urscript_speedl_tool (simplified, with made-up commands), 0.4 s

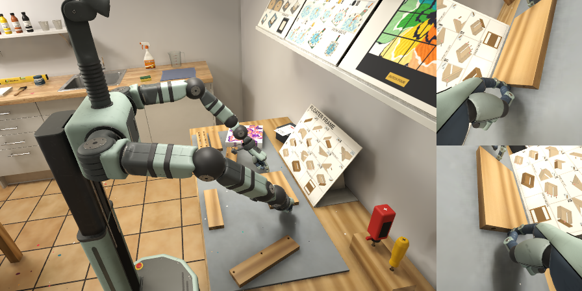R 196 795 753, 0 100 -1, 60 0 80, 0, tips 28 65 79, 22 88 104, 5 34 54, -8 32 50. L 143 792 1049, -1 100 1, -90 -1 44, 0, tips 27 -66 79, 23 -89 103, 5 -34 53, -9 -32 49. Base. Camera 816, -3 53 85, 100 7 0

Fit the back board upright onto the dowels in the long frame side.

right: speedl(in_tool([0.005, 0.004, 0.000, 0.00, 0.00, 0.00]), a=5)
right: rq_move(255)
right: set_thumb([0.000, 0.000, 0.000])
right: set_index([0.004, 0.008, -0.002])
right: set_middle([0.000, 0.000, 0.000])
right: set_ring([0.000, 0.000, 0.000])
left: speedl(in_tool([0.002, -0.003, 0.000, 0.00, 0.00, 0.00]), a=5)
left: rq_move(255)
left: set_thumb([0.000, 0.000, 0.000])
left: set_index([0.005, -0.004, -0.003])
left: set_middle([0.000, 0.000, 0.000])
left: set_ring([0.000, 0.000, 0.000])
set_base([0.000, 0.000, 0.000])
